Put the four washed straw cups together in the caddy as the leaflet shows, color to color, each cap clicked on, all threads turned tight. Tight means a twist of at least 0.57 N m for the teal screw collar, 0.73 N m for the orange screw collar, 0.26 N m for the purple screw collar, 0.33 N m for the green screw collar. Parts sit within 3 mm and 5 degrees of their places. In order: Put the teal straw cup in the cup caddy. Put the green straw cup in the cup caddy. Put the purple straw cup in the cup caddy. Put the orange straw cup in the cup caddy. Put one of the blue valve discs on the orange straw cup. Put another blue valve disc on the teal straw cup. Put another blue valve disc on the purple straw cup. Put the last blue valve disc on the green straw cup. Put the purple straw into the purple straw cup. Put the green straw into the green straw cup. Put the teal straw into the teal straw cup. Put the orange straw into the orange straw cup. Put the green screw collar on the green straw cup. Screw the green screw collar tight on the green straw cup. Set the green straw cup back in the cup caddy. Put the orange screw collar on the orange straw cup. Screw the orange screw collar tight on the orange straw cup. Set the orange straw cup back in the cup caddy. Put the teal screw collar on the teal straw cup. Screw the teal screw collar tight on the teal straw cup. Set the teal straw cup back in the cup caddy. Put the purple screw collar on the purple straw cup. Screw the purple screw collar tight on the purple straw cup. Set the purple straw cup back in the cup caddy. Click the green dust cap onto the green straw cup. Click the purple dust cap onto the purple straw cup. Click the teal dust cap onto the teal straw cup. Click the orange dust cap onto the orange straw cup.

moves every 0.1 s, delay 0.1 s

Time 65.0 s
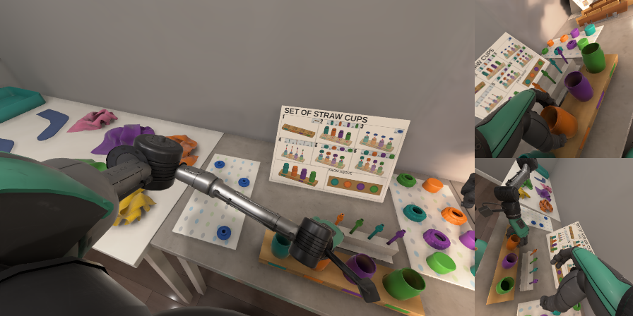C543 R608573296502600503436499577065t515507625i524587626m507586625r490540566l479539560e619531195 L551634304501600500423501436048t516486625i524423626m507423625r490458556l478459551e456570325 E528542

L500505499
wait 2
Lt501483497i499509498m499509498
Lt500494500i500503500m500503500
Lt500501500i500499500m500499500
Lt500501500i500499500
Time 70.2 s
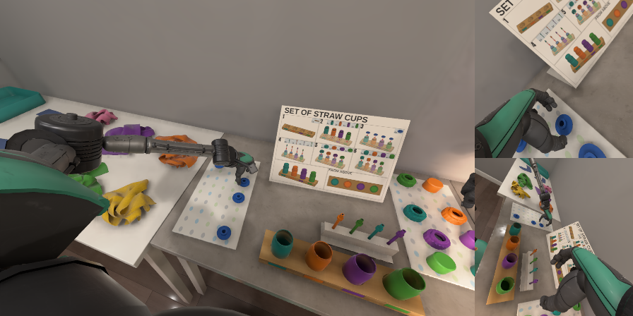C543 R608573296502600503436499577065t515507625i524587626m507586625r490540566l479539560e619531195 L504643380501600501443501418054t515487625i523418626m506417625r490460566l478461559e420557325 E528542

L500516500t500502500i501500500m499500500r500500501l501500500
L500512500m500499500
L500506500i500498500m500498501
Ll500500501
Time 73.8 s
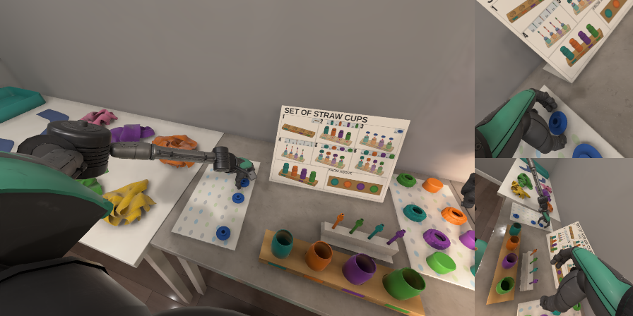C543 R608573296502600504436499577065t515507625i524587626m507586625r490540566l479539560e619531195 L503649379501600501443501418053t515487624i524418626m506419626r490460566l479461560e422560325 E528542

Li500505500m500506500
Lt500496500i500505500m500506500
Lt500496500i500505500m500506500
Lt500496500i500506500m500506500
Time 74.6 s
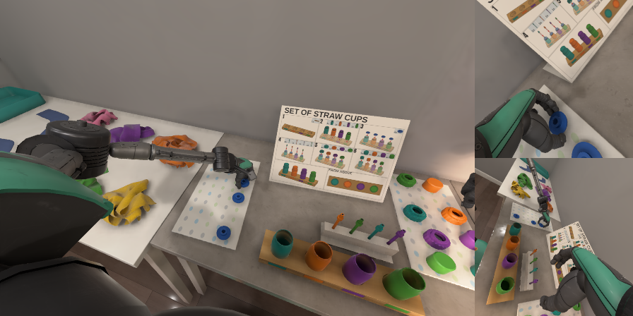C543 R608573296502600504436499577065t515507625i524587626m507586625r490540566l479539560e619531195 L503649379501600501443501418041t515485625i524429626m506428626r490460566l479461560e422560325 E528542

Lt501491499i499502499l501500497
Lt501490499i499504499m500505499r500500497
Lr500500497l501499497
Lr500500497
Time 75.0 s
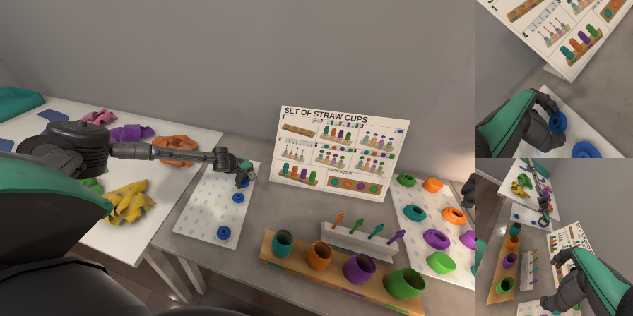C543 R608573296502600504436499577065t515507625i524587626m507586625r490540566l479539560e619531195 L503649379501600501443501418040t515484625i523429626m506429625r490460563l479461557e422560325 E528542

Lr500500497l500500498
L500497500r500500497l500500498
L500490500
L502479497t501492499m500504499r500499498
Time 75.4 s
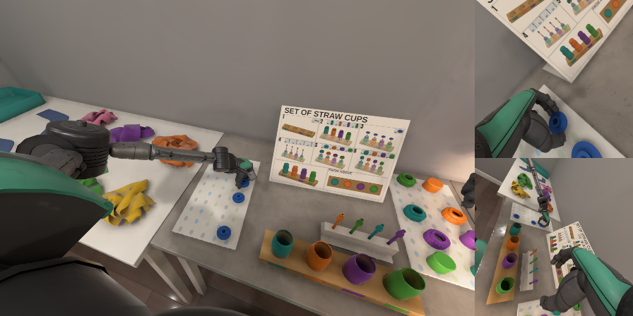C543 R608573296502600503436499577065t515507625i524587626m507586625r490540566l479539560e619531195 L503649379501600501442501418040t515484625i523429626m506429626r490460560l479460554e422560325 E528542

L505470492t500493499i500503499l500499499
L511467482r499498500l500499500
L518467472
L523469466t500491499e501492503
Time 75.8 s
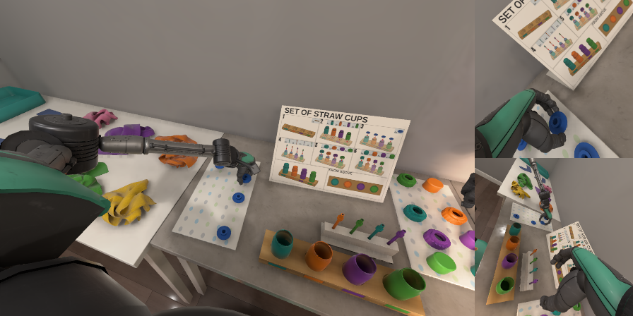C543 R608573296502600503436499577065t515507625i524587626m507586625r490540566l479539560e620531195 L506638375501600501443502418040t515485624i524429625m506429626r490459558l479460553e419556324 E528542

L525474462t501490499i500504500e506494505
L527478460r500500499l500500499
L527481459m500505499
L527482458i499504499
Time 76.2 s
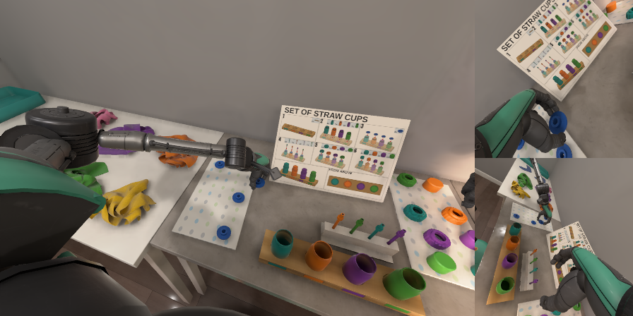C543 R608573296502600503436499577065t515507625i524587626m507586625r490540566l479539560e619531195 L518624357501600501443502418040t515484624i524429626m506429626r490458558l478459553e422554326 E528542

L527485458
L528486458e527506507
L528488457e531506507
L528490457e535506506
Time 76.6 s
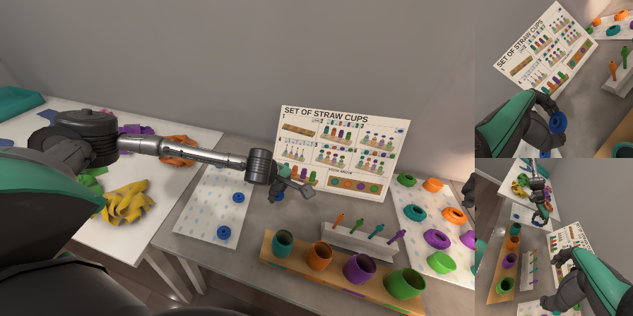C543 R608573296502600503436499577065t515507625i524587626m507586625r490540566l479539560e620531195 L530618338501600501443502418040t515484624i524429626m506429626r490458558l478459553e433557329 E528542

L528492457e538508504
L529493457e541510502
L528496456e545511498
L526501459
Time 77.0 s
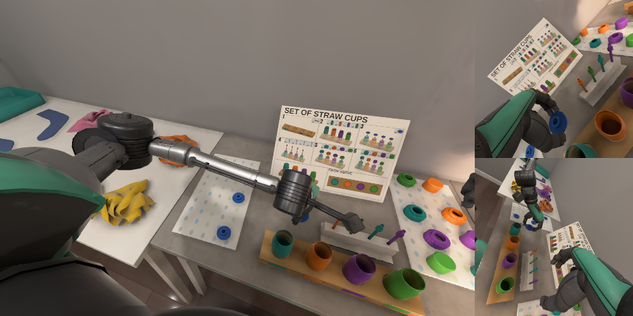C543 R608573296502600503436499577065t515507625i524587626m507586625r490540566l479539560e619531195 L542615319501600501443502418040t515484624i524429626m506429626r490458558l478459553e450561330 E528542

L523505465
L516509475
L509511485t500493499i500503499m500504498
L504509494r500500501l501500501
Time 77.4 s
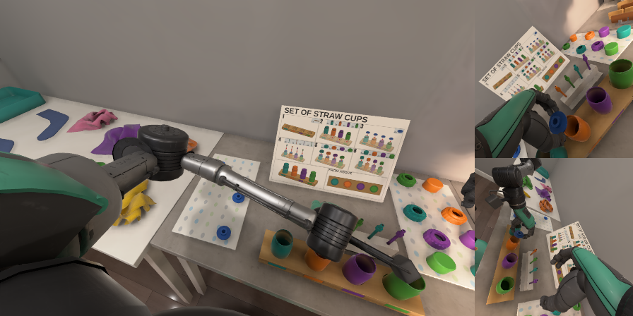C543 R608573296502600503436499577065t515507625i524587626m507586625r490540566l479539560e619531195 L551618306501600501443502418040t515484624i524429626m506429626r490458558l478459553e462566327 E528542

L501504498m500504499
hold
hold
hold
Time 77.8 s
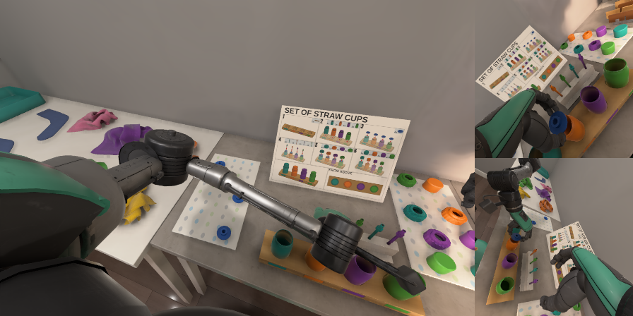C543 R608573296502600503436499577065t515507625i524587626m507586625r490540566l479539560e619531195 L552619305501600501443502418040t515484624i524429625m506429626r490458559l479459553e462567326 E528542

hold
hold
L499505500
L499510500
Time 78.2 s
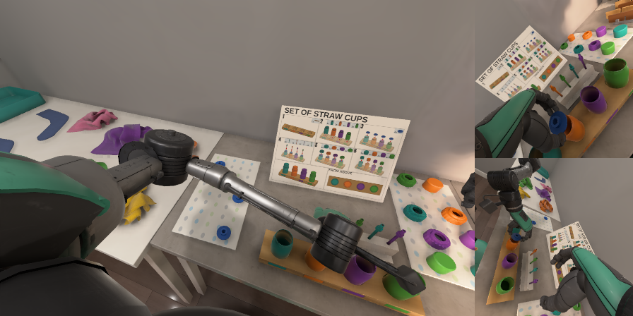C543 R608573296502600503436499577065t515507625i524587626m507586625r490540566l479539560e619531195 L552620305501600501442502418040t515484624i524429625m506429626r490458559l479459553e462567326 E528542

L500510500
L500507500
L500505500e502499500
L500505500
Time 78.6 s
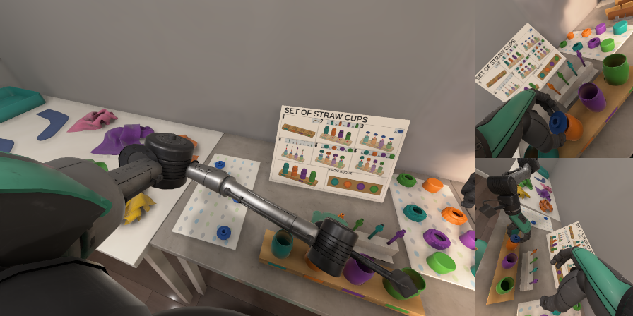C543 R608573296502600503436499577065t515507625i524587626m507586625r490540566l479539560e619531195 L552624305501600501442501418040t515484624i524429625m506429626r490458559l479459553e462569326 E528542

L500505500
L500504500
L500502500
hold
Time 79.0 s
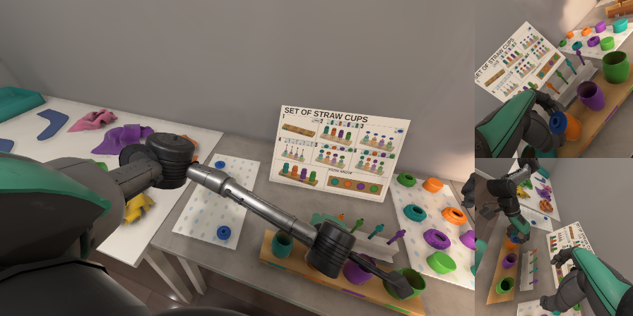C543 R608573296502600503436499577065t515507625i524587626m507586625r490540566l479539560e619531195 L552626305501600501442502418040t515484624i524429625m506429626r490458559l479459553e462569325 E528542

hold
Lt500496500i500501500m500502499
Lt500501500i500501500m500501500
Li500499500m500499500
Lt500501500i500498500m500498500
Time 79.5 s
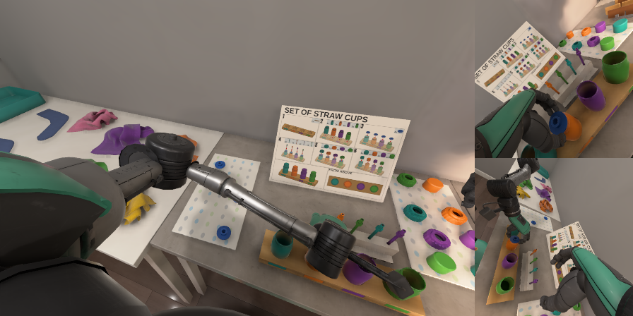C543 R608573296502600503436499577065t515507625i524587626m507586625r490540566l479539560e619531195 L552626305501600501442502418042t515486624i524429625m506429626r490458559l479459553e462569325 E528542

Lt500502500i500497500m500497500
Lt500503500i500497500m500497500
Lt500507500i500490500m500489500r500500502l500500502
Lt500508500i500488500m500487500r500502503l500501504
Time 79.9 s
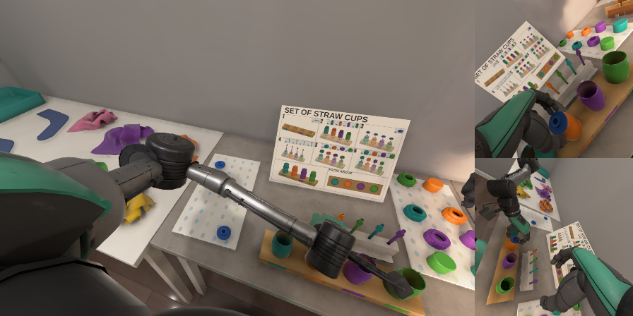C543 R608573296502600503436499577065t515507625i524587626m507586625r490540566l479539560e619531195 L552626305501600501442502418050t515489624i524424625m507423626r490458559l479459554e462569325 E528542

Lt500504500m500490499r500502504
Lr500502503l501502503
Lt500499500r500500502l501501502
Li499499500r500500502l500500502
hold
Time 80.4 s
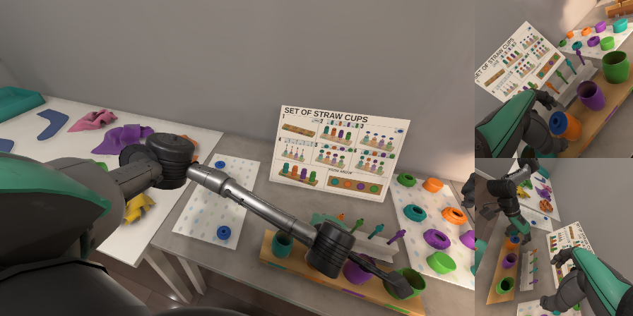C543 R608573296502600503436499577065t515507625i524587626m507586625r490540566l479539560e619531195 L552626305501600501442502418064t515493624i524414625m507413625r490460565l478461559e462569325 E528542

Lr500500502l500500501
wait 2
L500492500
L498485502t500498500i500501500m500502500
L492481510t500496500i500502500r500499499l500500499
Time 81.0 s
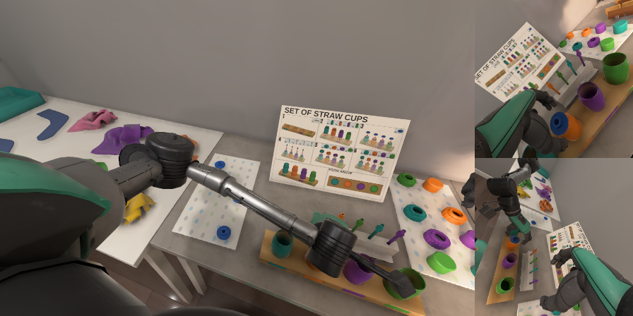C543 R608573296502600503436499577065t515507625i524587626m507586625r490540566l479539560e619531195 L551622305501600501443502418064t515493624i523414625m507414625r490460566l478461560e462568326 E528542

L484481521t500499500i500501500r500499500l501500500
L476487533e466483510
L469495541t500501500r500500501
L466499545
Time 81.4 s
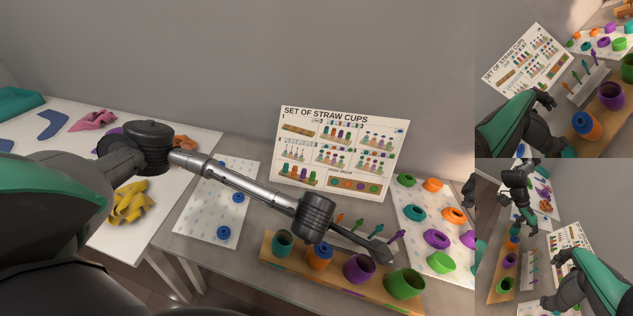C543 R608573296502600504436498577065t515507625i524587626m507586625r490540566l479539560e619531195 L544617316501600501443502418061t515491624i523415625m507415625r490459566l479461560e453563329 E528542

L466500545
L467501544e458486496
L467503544e461485494
L467504545e465486492
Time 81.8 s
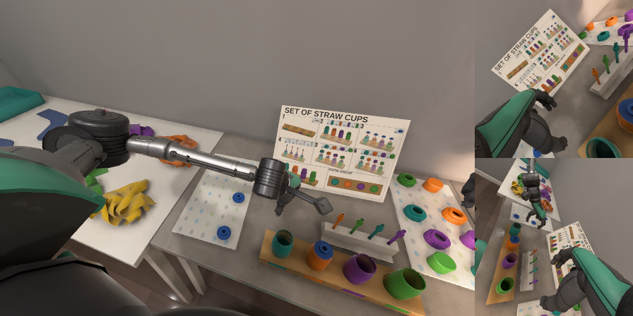C543 R608573296502600504436498577065t515507625i524587626m507586625r490540566l479539560e620531195 L529617335501600501442501418061t515491625i523415625m507415625r490460566l479461560e432557329 E528542

L467505545e468488491
L467505545e474489491
L467506545
L467506545
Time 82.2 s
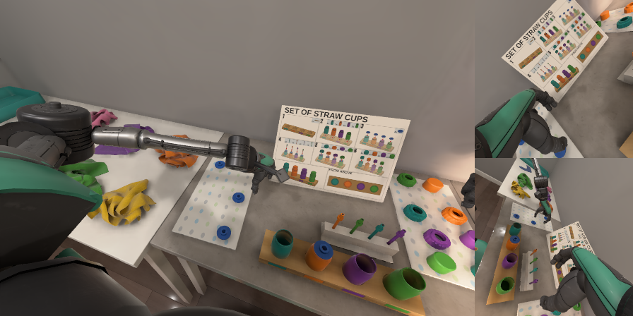C543 R608573296502600503436499577065t515507625i524587626m507586625r490540566l479539560e619531195 L514620355501600501442501418061t515491625i523415625m507415625r490460566l479461560e418552325 E528542

L467508544
L467509544
L467510544
L467511544
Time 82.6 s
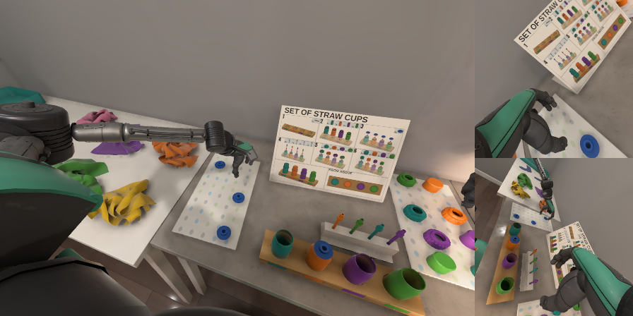C543 R608573296502600504436498577065t515507625i524587626m507586625r490540566l479539560e619531195 L500623375501600501442501418061t515491625i523415625m507415625r490460566l479461560e411549322 E528542

L468512543e501498501
L469514543e505499503
L470516542e509503505
L473520536
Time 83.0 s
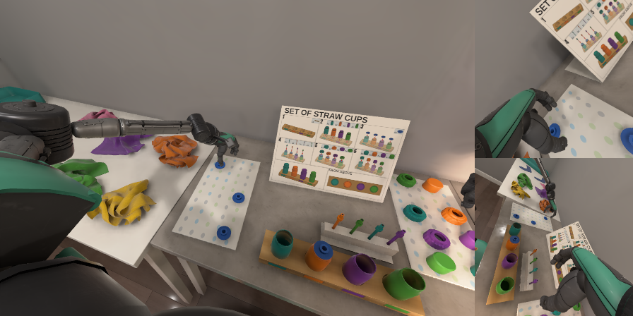C543 R608573296502600504436499577065t515507625i524587626m507586625r490540566l479539560e619531195 L486629394501600501442501418061t515491625i523415625m507415625r490460566l479461560e411549322 E528542

L478522529
L486520519
L493516509
L497509503
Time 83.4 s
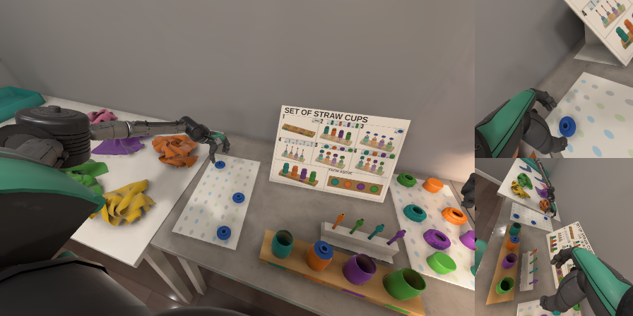C543 R608573296502600503436499577065t515507625i524587626m507586625r490540566l479539560e619531195 L478639405501600501443501418061t515491625i523415625m507415625r490460566l479461560e418554324 E528542

hold
hold
hold
hold
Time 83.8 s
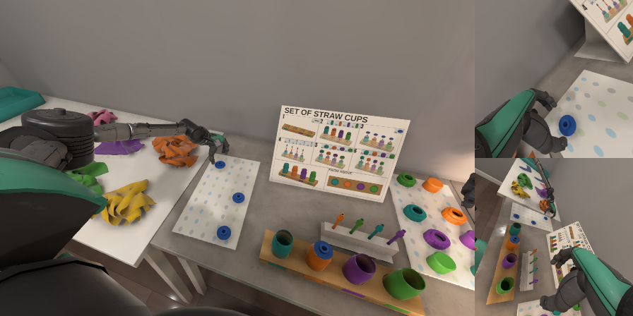C543 R608573296502600504436499577065t515507625i524587626m507586625r490540566l479539560e619531195 L477640405501600501443502418061t515491625i523415625m507415625r490460566l479461560e418554325 E528542

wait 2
L501505498t500499500i500501500
L502511497t500494500i500503500m500503500r500500498l500500499
L502517498t500498500i500502500m500502500r500500499l499500500
L501519499t500498500i500502500l500500499
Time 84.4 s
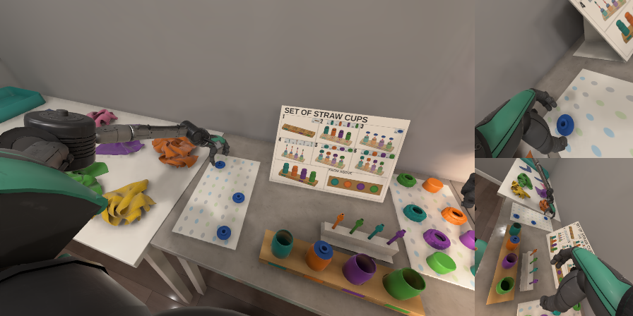C543 R608573296502600503436499577065t515507625i524587626m507586625r490540566l479539560e619531195 L478643404501600501442502418057t515489625i523417625m507417625r490460565l479461559e419556325 E528542

L500517500t500501500r500500501l500500501
L500512500
L499506500
hold
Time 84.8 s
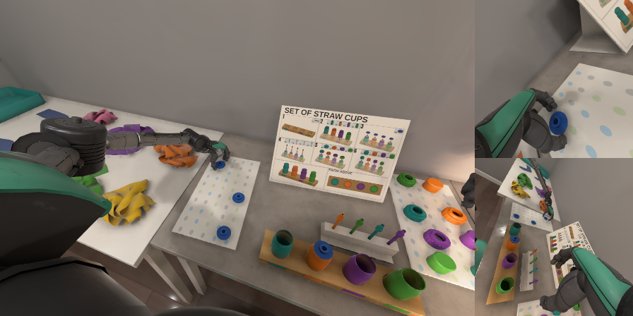C543 R608573296502600503436499577065t515507625i524587626m507586625r490540566l479539560e619531195 L478649404501600501443501418056t515489625i523418625m506417625r490460566l479461560e422559325 E528542

hold
hold
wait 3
L500501499
Lt500497500i500503500m500503500
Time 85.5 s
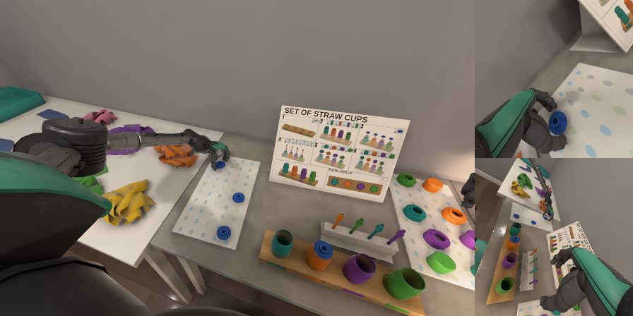C543 R608573296502600504436499577065t515507625i524587626m507586625r490540566l479539560e619531195 L478649405501600501443501418056t515489624i523418625m506417625r490460566l479461560e422559325 E528542

Lt500495500i500505500m500505500
Lm500505500
Lt500495500i500505500m500505500
Li500505500m500505500
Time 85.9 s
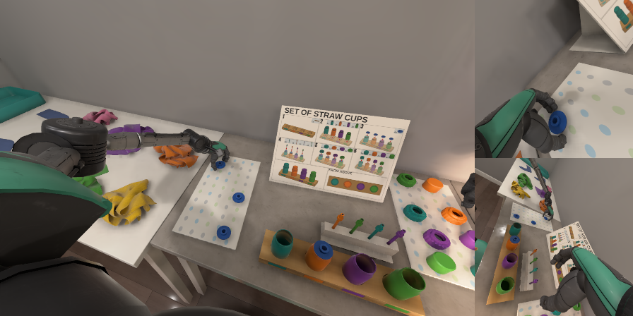C543 R608573296502600504436499577065t515507625i524587626m507586625r490540566l479539560e619531195 L478649404501600501443501418050t515487624i523422625m506421625r490460566l479461560e422559325 E528542

Lt500496500i500505500m500505500
Lt500495500i500505500m500505500
Li500505500m500505500
Lt500494500i500505500m500505500
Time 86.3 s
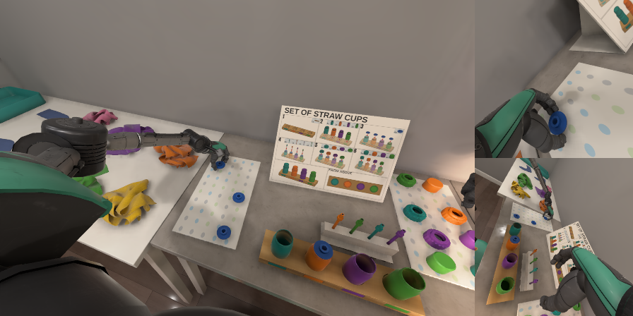C543 R608573296502600504436498577065t515507625i524587626m507586625r490540566l479539560e619531195 L478649404501600501443501418043t515486625i523428625m506427625r490460566l479461560e422559325 E528542

L500501501t500498500i501500500m499500500
Lt501493499i500501499m500501499r500500499l500500499
Lt501490499i500502499m500502499r500500497l501500497
hold
Lt500491499i499503500m500503499r500500497l501499497
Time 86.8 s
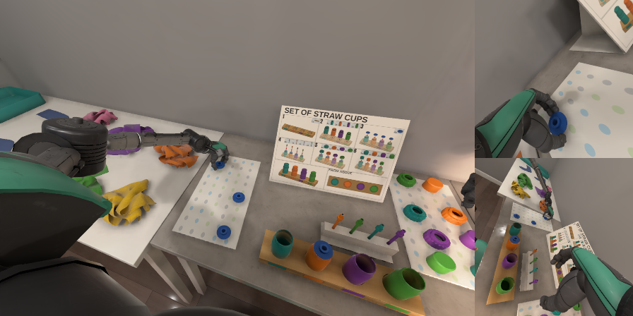C543 R608573296502600504436499577065t515507625i524587626m507586625r490540566l479539560e619531195 L478649404501600501443501418041t515485625i524430625m506429625r490460564l479461558e422559325 E528542

Lt500491499i499504500m500504499r500500497l501500497
Lr500500497
Lr500500497l500500498
L500500500
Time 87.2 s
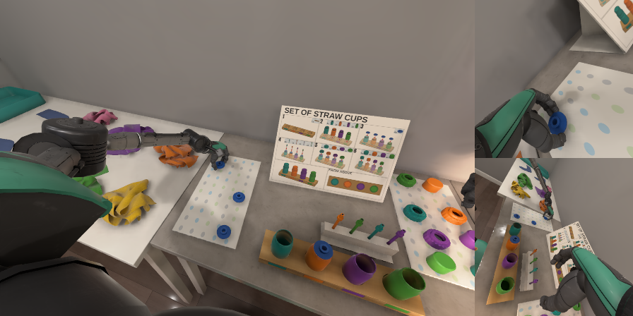C543 R608573296502600504436499577065t515507625i524587626m507586625r490540566l479539560e619531195 L478649404501600501443501418040t515485624i523430626m506429625r490460561l479461555e422559325 E528542

L500494500
L501487498t500493499r500499499l500499499
L506480489500499500500t500494499i500503499m500503499
L511477478500498500500r499498499
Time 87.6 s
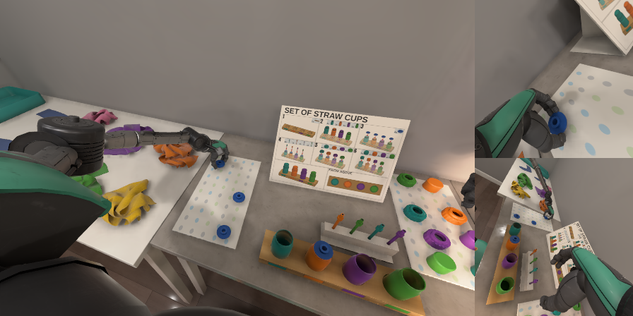C543 R608573296502600503436499577065t515507625i524587626m507586625r490540566l479539560e619531195 L478645403501600501443501418040t515485624i523430626m506429625r490459559l479460554e418556324 E528542

L517477468500498500500r499499500e481485494
L521478461500497500500t500492499e482487493
L524479458500496500500t500491499i500503499m500504499
L524480457499496500500i499504499r500499499
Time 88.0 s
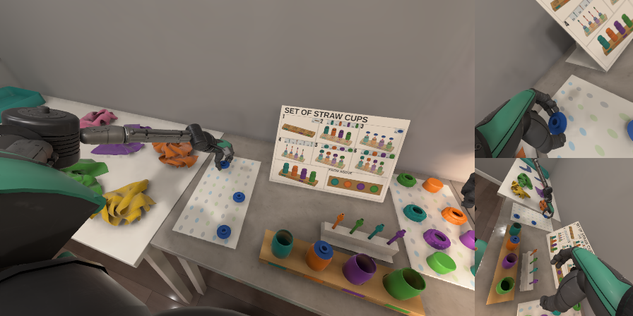C543 R608573296502600503436499577065t515507625i524587626m507586625r490540566l479539560e620531195 L485637391501600502445502416040t515485624i524430625m506429625r490458559l479460553e412552322 E528542

L524482457499496500500l500499499
L524483456499497500500
L524484456499497500500
L525485456499497500500
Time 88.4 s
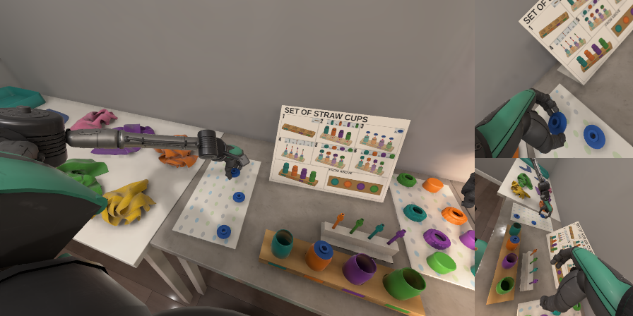C543 R608573296502600503436499577065t515507625i524587626m507586625r490540566l479539560e619531195 L497628370501600501451502413040t514485624i523430625m506429625r490458558l478459552e409551320 E528542

L525485456499496500500
L525486456500496500500e513502508
L525487455500497500500
L525487456499497501500
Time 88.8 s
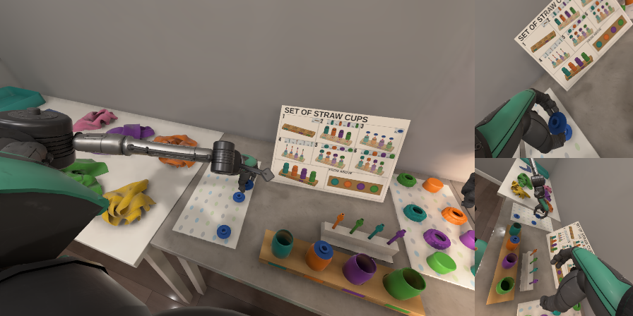C543 R608573296502600503436499577065t515507625i524587626m507586625r490540566l479539560e619531195 L508621350501600502456502410040t514485624i523430625m506429625r490458558l478459552e414553323 E528542

L524489455499496501500
L525490455499496500500
L525492455499497500500
L525495456500497500500e541514508
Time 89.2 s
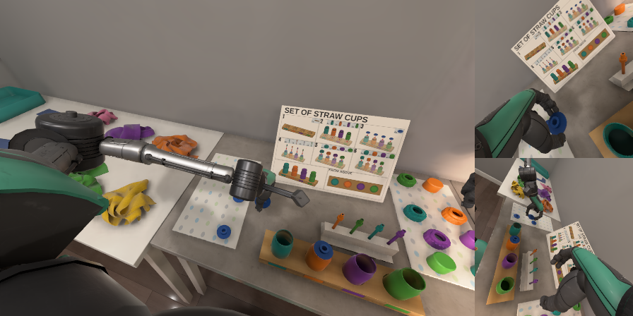C543 R608573296502600503436499577065t515507625i524587626m507586625r490540566l479539560e619531195 L519617331501600501461501408040t514485624i523430625m506429625r490458558l478459552e427559327 E528542

L522499460500497500500e541514505
L519503467500497500500e536514502
L512508477499498501500
L507509488
